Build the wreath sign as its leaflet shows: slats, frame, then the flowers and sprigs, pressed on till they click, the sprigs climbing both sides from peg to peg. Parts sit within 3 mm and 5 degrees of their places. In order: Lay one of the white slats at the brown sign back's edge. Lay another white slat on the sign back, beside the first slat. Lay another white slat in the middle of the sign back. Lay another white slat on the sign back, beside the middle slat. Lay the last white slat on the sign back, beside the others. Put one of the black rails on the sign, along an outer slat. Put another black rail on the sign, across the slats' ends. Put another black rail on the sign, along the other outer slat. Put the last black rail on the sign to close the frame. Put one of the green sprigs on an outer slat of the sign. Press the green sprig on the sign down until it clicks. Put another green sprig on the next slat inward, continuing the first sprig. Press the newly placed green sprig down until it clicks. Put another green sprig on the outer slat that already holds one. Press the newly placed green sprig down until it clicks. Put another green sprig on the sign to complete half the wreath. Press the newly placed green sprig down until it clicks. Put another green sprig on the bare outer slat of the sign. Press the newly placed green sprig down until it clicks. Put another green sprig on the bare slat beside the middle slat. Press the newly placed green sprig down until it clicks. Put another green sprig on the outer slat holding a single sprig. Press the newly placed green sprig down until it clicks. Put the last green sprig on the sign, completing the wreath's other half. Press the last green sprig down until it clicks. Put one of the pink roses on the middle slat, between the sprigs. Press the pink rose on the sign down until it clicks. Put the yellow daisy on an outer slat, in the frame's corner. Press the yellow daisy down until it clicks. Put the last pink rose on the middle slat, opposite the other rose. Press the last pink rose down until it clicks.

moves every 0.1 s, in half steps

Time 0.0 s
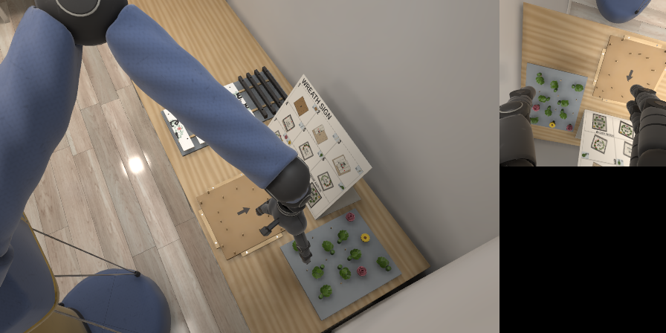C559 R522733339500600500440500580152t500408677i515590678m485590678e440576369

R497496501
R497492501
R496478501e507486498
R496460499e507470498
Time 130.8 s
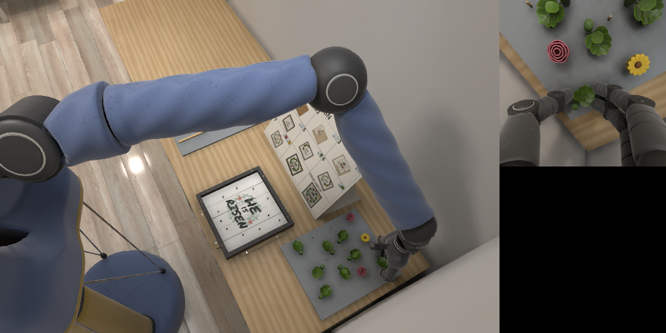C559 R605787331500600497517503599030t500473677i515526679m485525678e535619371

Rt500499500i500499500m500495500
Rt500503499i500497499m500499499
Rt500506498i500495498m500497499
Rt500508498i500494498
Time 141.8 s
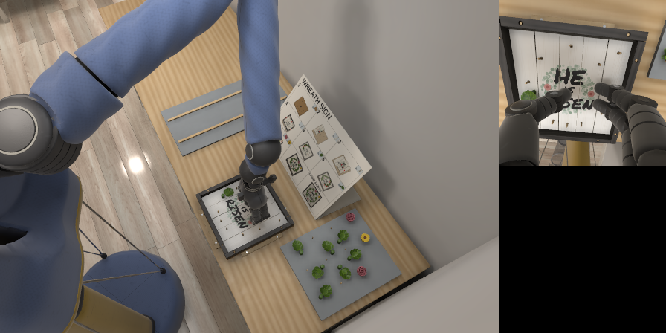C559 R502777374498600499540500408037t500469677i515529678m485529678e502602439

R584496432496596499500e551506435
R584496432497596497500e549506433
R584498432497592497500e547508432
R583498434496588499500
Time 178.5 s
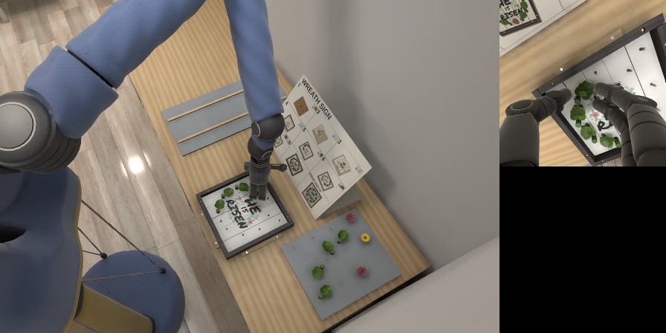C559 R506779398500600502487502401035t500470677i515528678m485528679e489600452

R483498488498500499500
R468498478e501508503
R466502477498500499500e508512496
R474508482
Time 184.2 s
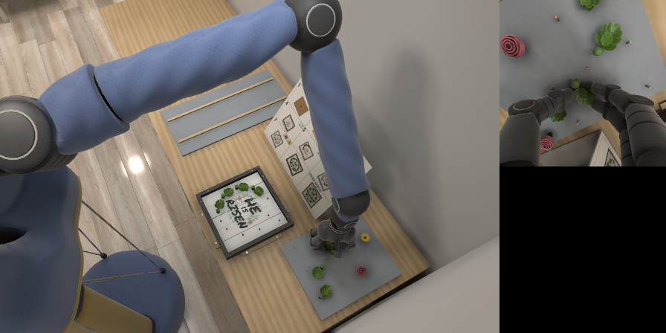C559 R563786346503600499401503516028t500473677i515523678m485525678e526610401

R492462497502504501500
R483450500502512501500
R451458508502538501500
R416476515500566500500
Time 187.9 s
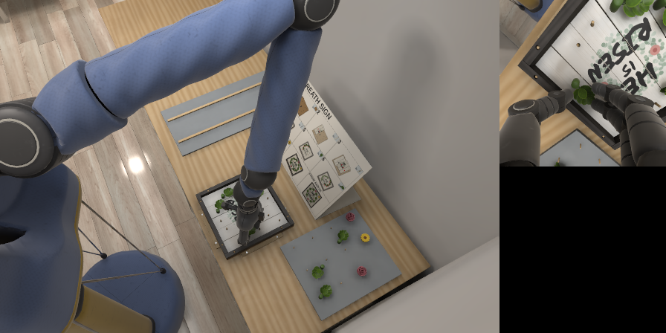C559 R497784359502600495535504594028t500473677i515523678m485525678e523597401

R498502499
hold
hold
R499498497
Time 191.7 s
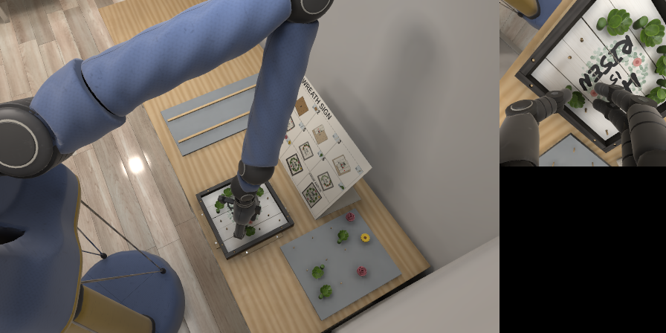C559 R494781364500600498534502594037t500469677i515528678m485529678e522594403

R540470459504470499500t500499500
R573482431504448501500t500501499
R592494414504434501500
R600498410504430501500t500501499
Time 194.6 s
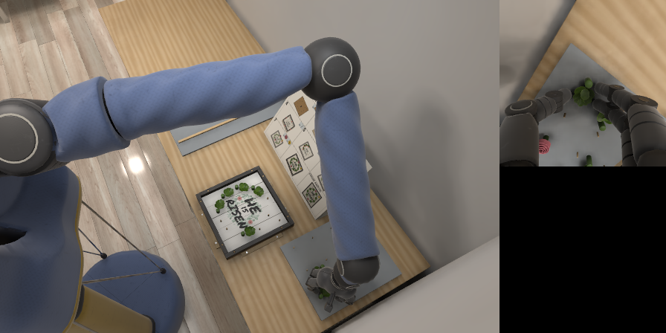C559 R557788310497600502414497550037t500469677i515529678m485529678e534621379

Ri500494500m500494500
Rt500505500m500494500
Rt500502500i500494500m500494500
Rt500503499i500498499m500498499
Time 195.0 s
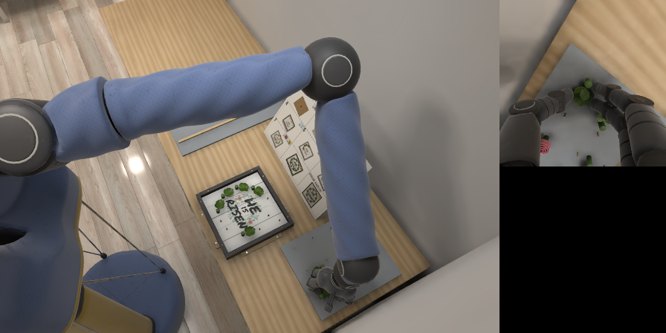C559 R557788310497600502414497550028t500473677i515524679m485524679e534621379

Rt500506498i500497498m500496498
Rt500507497i500497498m500496498
Rt500507498i500496499m500495498
hold
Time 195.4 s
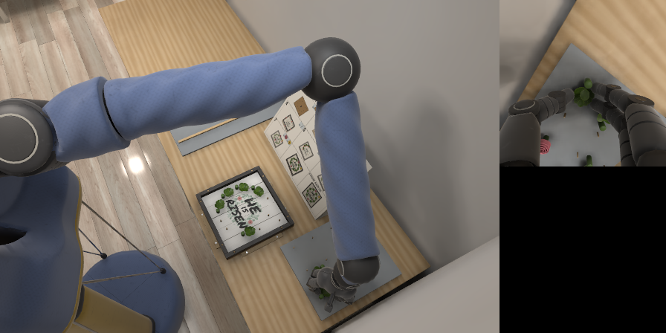C559 R557788310497600502414497550027t500474676i515523678m485524678e534621379

Rm500494498
hold
hold
R498494499
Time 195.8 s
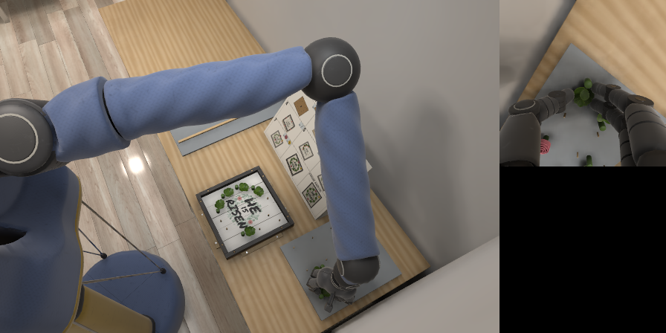C559 R557788310497600502414497550027t500474677i515523678m485524678e534621379

R498492499
R498486499
R498480499
R496462501
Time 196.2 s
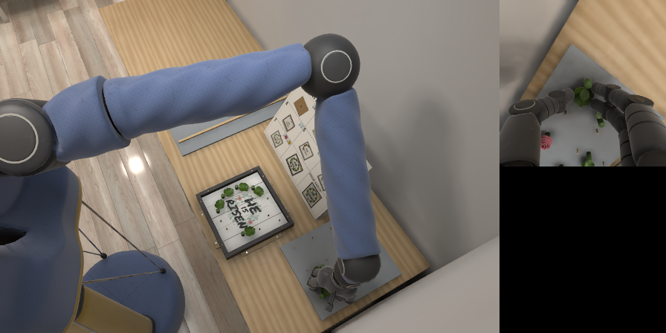C559 R557785310497600502414497550027t500474677i515523678m485524678e534620380

R487450508500504500500
R456458529500518500500
R422476553500534500500
R400488566500542500500
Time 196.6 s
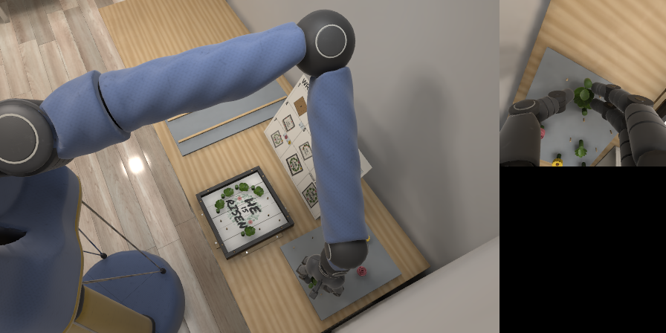C559 R546778317498600502423497564027t500474677i515523678m485524678e531613388

R392494570498544499500
R392498572500546500500
R392500572500546500500
R392498570499546502500
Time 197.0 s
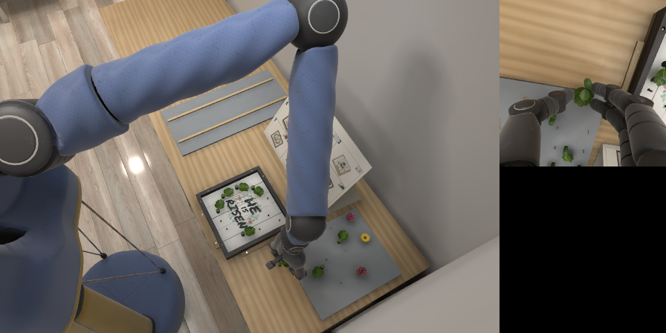C559 R523778332500600502449498586027t500474677i515523678m485524678e527605396

R392498572501544503500
R392498572502544501500
R392498570502544501500
R396498565500544500500
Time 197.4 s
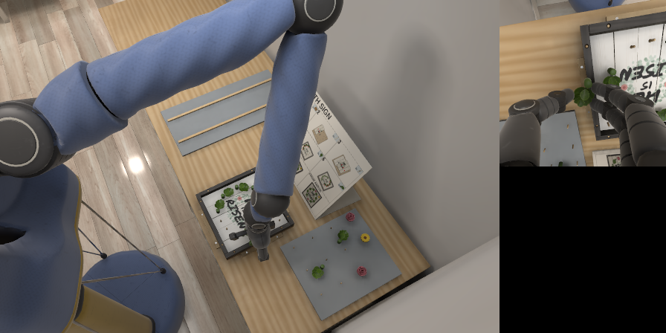C559 R501777347501600503479498598027t500474677i515523678m485524678e524599399

R401498563501540503500
R415498555501536503500
R431498544502528501500
R453508530500518500500
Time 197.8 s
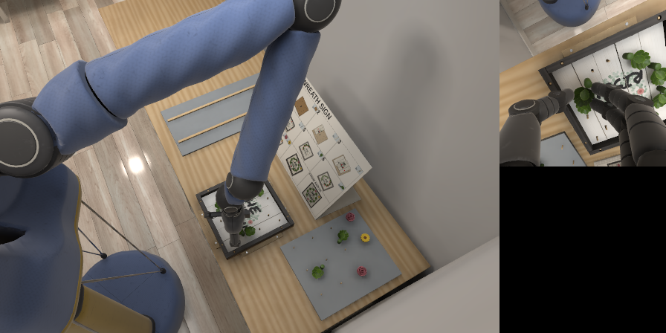C559 R485778359502600503503497600027t500474677i515523678m485524678e524598400

R473516516499510502500
R488514504
R496504499502502501500
R498498499
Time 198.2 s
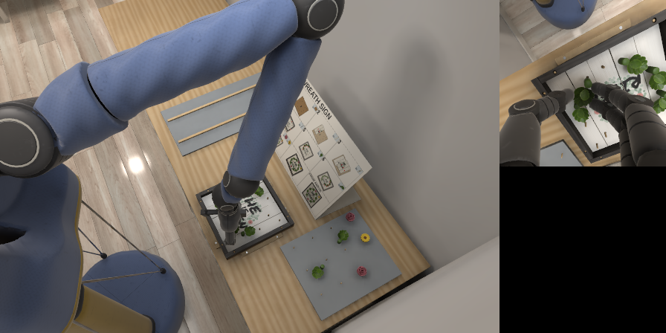C559 R483780360501600503506497600027t500474677i515523678m485524678e525600399

hold
hold
R496500499499504497500
R494504498498506493500
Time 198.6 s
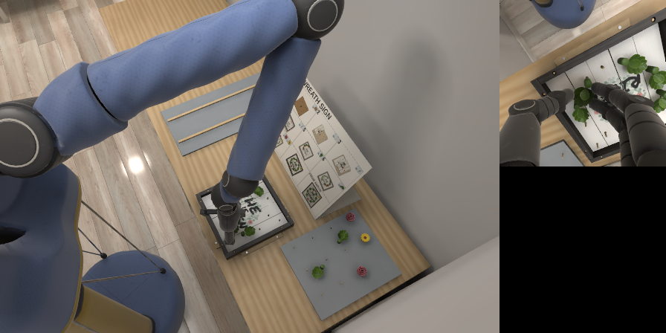C559 R482781360502600502508497600027t500474677i515523678m485524678e525600399

R494506498498504493500
R497506497
R499506497
R499504497
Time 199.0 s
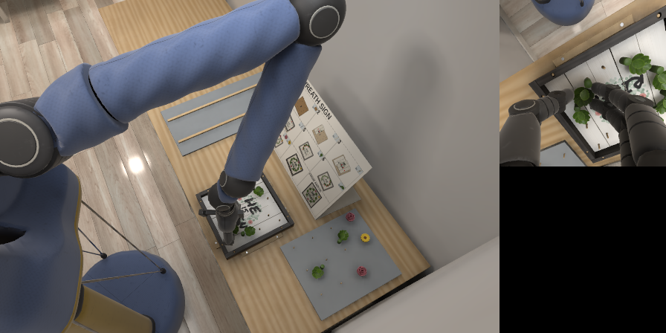C559 R482782360505600502509498600027t500474677i515523678m485524678e526603397

R499504497
hold
R497500497
hold
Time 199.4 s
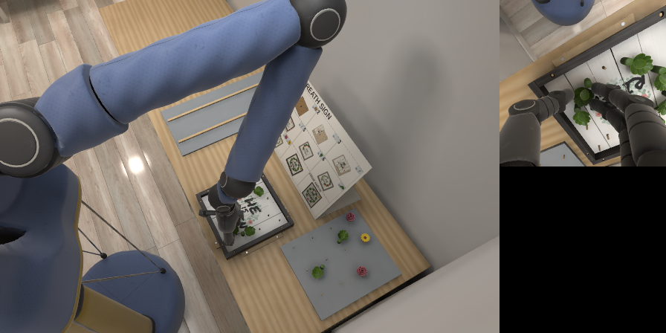C559 R482783360505600502509498600027t500474677i515523678m485524678e526603397

hold
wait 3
R499500497
hold
hold
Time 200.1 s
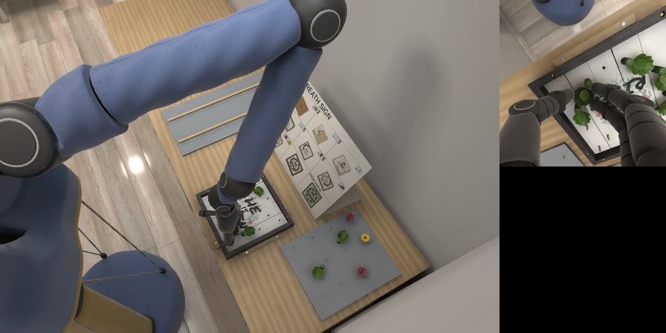C559 R482783360505600502509498600027t500474677i515523678m485524678e527604396

hold
hold
R499500497
R499502497
R499502497
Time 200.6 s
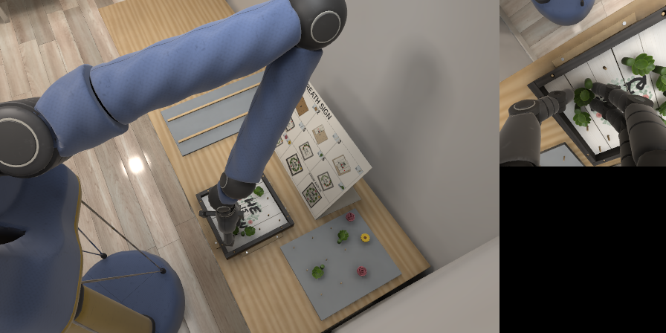C559 R482784360505600502509498600027t500474677i515523678m485524678e527604396

hold
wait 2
Rt500503499i500498499m500497499
Rt500501500i500499500m500499500
Rt500498500i500502500m500502500
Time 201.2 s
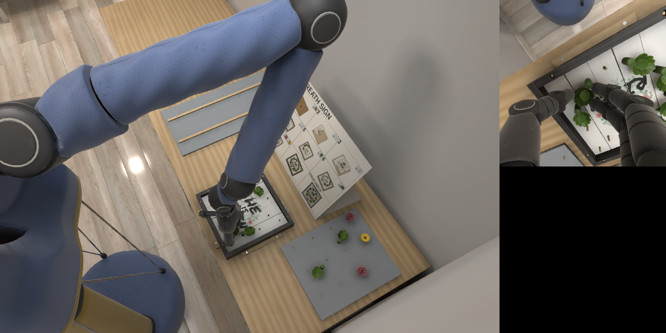C559 R482784360505600502509498600027t500474677i515523678m485524678e527604396

Rt500497500i500503500m500503500
Rt500497500i500503500m500503500
hold
Ri500502500
Rm500501500
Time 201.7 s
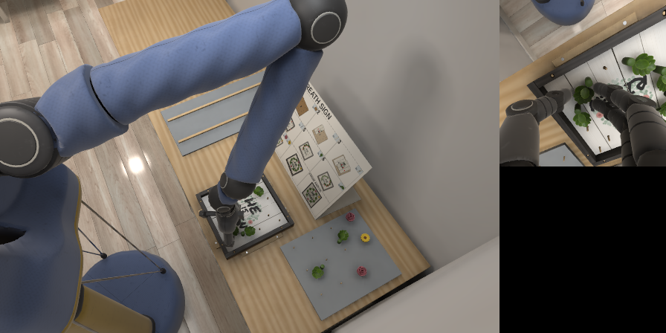C559 R482784360505600502509498600034t500470677i515527678m485527678e527604396

R498494499
R498484499i500501500
R496476499
R497474497
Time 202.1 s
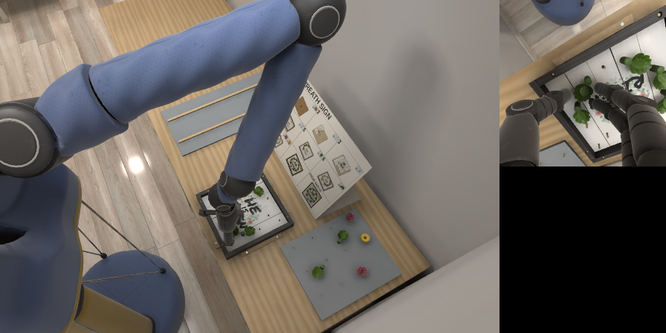C559 R482782360505600502509498600035t500470677i515528678m485528678e526602398

R497480497
hold
hold
hold
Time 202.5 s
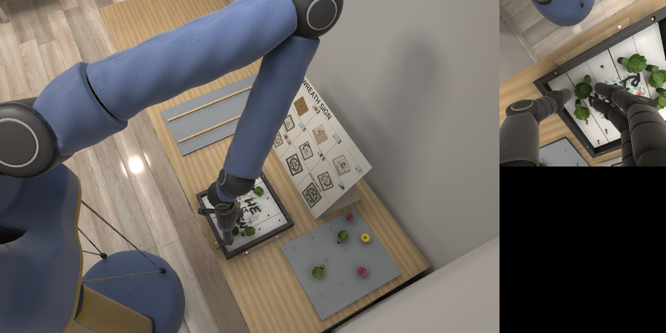C559 R482779360505600502509498600035t500470677i515528678m485528678e525600399

R493498513499500502500e497492501
R486498529499500504500e494488506
R480496538498500506500
R480498538498500506500
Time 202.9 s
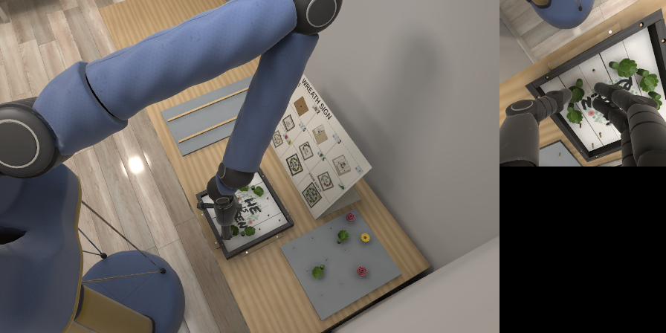C559 R480779365503600501509499600035t500470677i515528678m485528678e524598401

R485502531499500504500
R491508520499500504500
R495510507
R496512501
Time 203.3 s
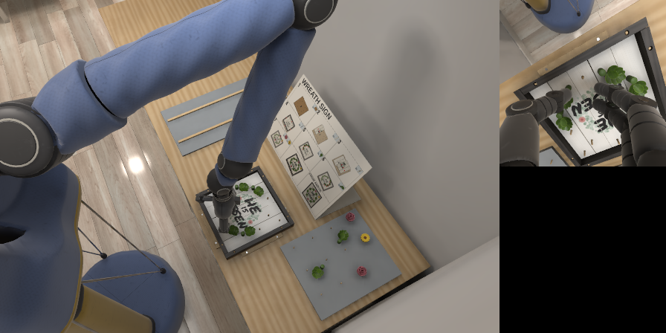C559 R478781370500600500509500600035t500471677i515528678m485528678e523598402

R497512497
R498514499
R497514501
Rt500497502
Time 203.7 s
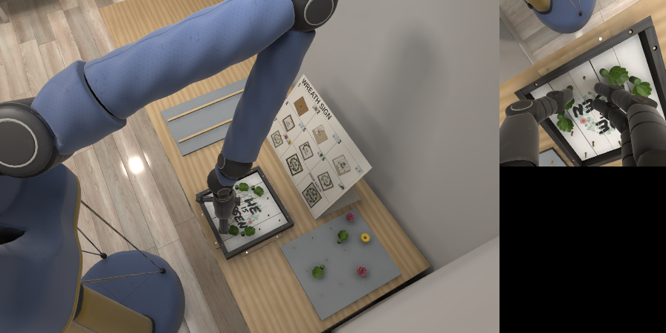C559 R478782369500600498509502600033t500473675i515528678m485528678e523598402

hold
Rt500496502
R497508501t500495503i500501500m500501500
R504488499t500494503
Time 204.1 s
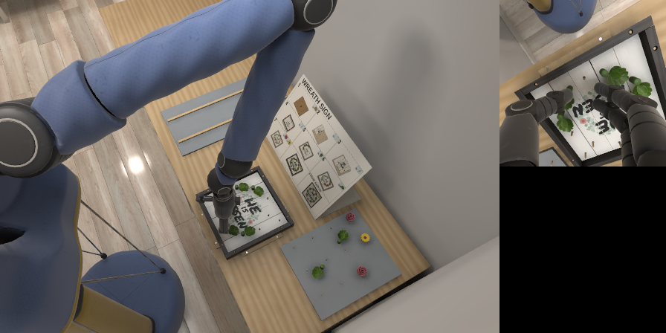C559 R478782369500600498509502600034t500472676i515528678m485528678e523598403

R519468494504498499500
R558470480504492499500t500498500
R599484467503486499500t500501499
R625496459502484501500t500502499
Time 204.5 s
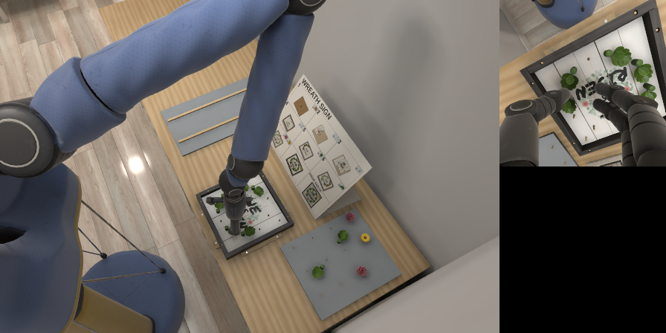C559 R490777366500600499503501600039t500468677i515529678m485529678e520592405

R631496460502484501500t500502499
R633496460501482498500e505500487
R631498460501482498500e510508484
R629498461501482498500
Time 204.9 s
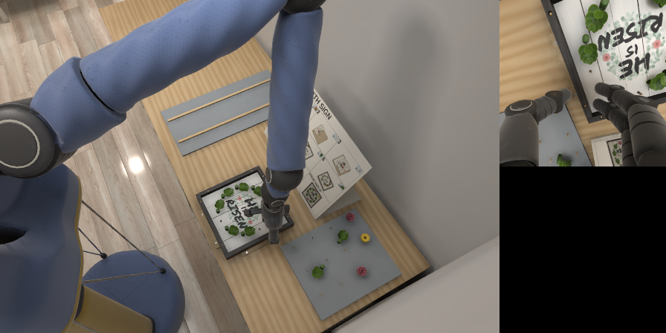C559 R518778358500600500491500600037t500469677i515529678m485529678e520591404

R630496461501482498500
R632498462501484498500
R630498463501484498500
R632498470499484497500
